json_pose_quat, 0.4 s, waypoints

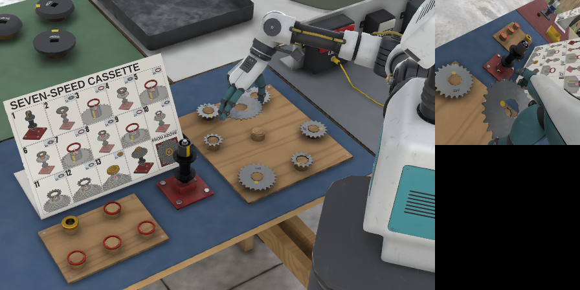R 400 -477 149, -4 -3 -100, 58 82 -4, 96, tips 16 -1 124, 26 138 103, 4 126 121, -10 41 66, -21 39 60. Base. Camera 120 1005 1296, 18 -74 -65, -97 -26 3
{"arm": {"position": [0.400, -0.477, 0.149], "rotation": [0.014, -0.302, -0.953, 0.019], "gripper": 0.096, "thumb": [0.016, -0.001, 0.124], "index": [0.026, 0.138, 0.103], "middle": [0.004, 0.126, 0.121], "ring": [-0.010, 0.041, 0.066], "little": [-0.021, 0.039, 0.060]}, "base": [0.000, 0.000, 0.000]}

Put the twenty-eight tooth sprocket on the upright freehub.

{"arm": {"position": [0.446, -0.387, 0.184], "rotation": [0.020, -0.328, -0.944, 0.012], "thumb": [0.015, 0.002, 0.125], "middle": [0.004, 0.119, 0.124], "ring": [-0.010, 0.041, 0.067]}}
